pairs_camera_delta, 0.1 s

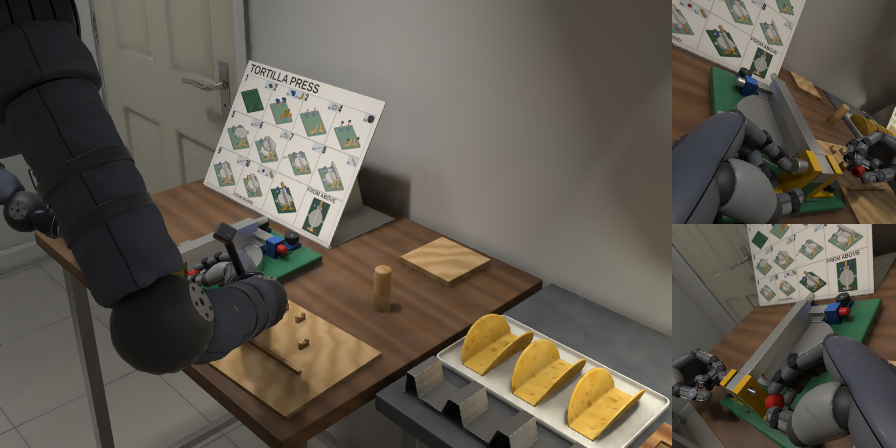R -220 83 1185, -82 17 55, 45 -41 79, 7, tips 15 35 124, 24 58 125, 6 56 125, -10 43 56, -22 41 51. L -340 47 1274, 67 58 -46, -70 32 -63, 9, tips 15 -29 124, 15 -64 126, 7 -43 74, -10 -40 66, -21 -39 60. Base. Camera 699, 0 -89 -46

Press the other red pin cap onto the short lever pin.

R: position x=-13 y=-4 z=+13 rotation rx=+5.1 ry=+5.9 rz=+12.6 grip=-7 thumb thumb_x=+2 thumb_y=+14 thumb_z=-4 index index_x=-2 index_y=-8 index_z=-3 middle middle_x=+0 middle_y=-6 middle_z=-3 ring ring_x=+0 ring_y=+0 ring_z=+0 little little_x=+1 little_y=+0 little_z=+1 | L: position x=+0 y=+0 z=+0 grip=-1 thumb thumb_x=+0 thumb_y=+0 thumb_z=+0 index index_x=-1 index_y=-1 index_z=+0 middle middle_x=+0 middle_y=+0 middle_z=+0 ring ring_x=+0 ring_y=+0 ring_z=+0 little little_x=+0 little_y=+0 little_z=+0 | base forward=+0 left=+0 turn_left=+0.0
